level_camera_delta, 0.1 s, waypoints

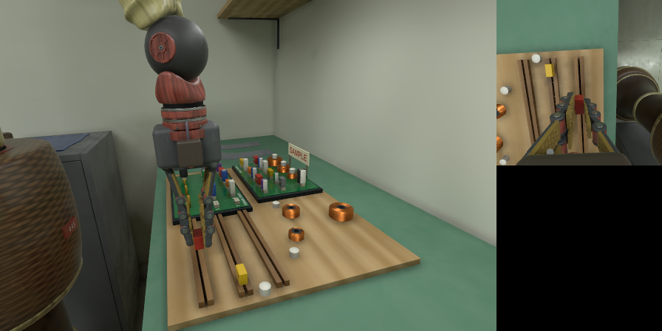R -93 239 389, 0 100 0, -96 0 -27, 14. Camera 325, -1 31 95, 100 4 0

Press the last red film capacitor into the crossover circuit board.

R502483587501499500486
